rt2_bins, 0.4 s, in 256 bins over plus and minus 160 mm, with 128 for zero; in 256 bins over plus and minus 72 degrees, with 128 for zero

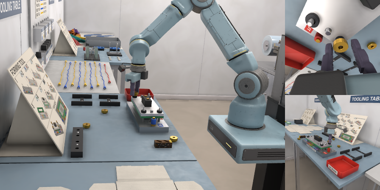R 508 -155 88, 0 0 -100, 57 82 0, 35. Base. Camera 748 1255 480, -18 -94 -27, -98 17 7

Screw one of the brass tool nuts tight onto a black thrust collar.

0 128 128 128 128 128 133 134 128 128 128
